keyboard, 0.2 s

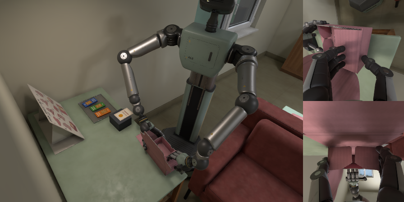R 86 1006 753, 48 56 -67, 79 6 61, 125, tips 0 -72 146, 23 64 149, 0 70 148, -23 68 147. L 195 968 590, -37 81 45, 45 58 -68, 40, tips 0 30 145, 23 -29 147, 0 -28 147, -23 -28 146. Base. Camera 1824, 4 65 75, 100 -7 0

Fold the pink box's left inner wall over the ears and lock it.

R> r4 s3 x14 thumb 0 -23 -4 index 0 7 -2 middle 0 11 -3 ring 0 10 -3 L> d2 f7 k4 l3 x6 thumb 0 -4 0 index 0 5 -1 middle 0 4 0 ring 0 4 0
